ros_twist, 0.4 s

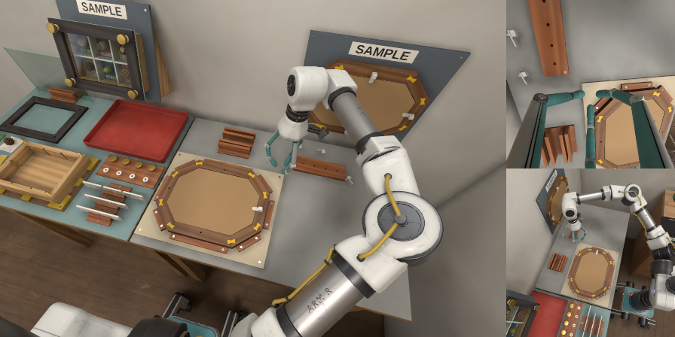R 636 -221 928, -13 6 -99, -83 54 14, 26, tips 0 -20 199, 16 9 199, -17 10 199. Base. Camera 186 -238 1583, 53 13 -84, 25 -97 1

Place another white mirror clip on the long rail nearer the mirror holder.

twist: {linear: {x: 0.238, y: -0.059, z: -0.003}, angular: {x: -0.03, y: -0.54, z: -1.05}}
gripper: {position: 0.027}
thumb: {thumb_x: 0.000, thumb_y: 0.000, thumb_z: 0.000}
index: {index_x: 0.000, index_y: 0.000, index_z: 0.000}
middle: {middle_x: 0.000, middle_y: 0.000, middle_z: 0.000}
cmd_vel: {linear: {x: 0.000, y: 0.000}, angular: {z: 0.000}}
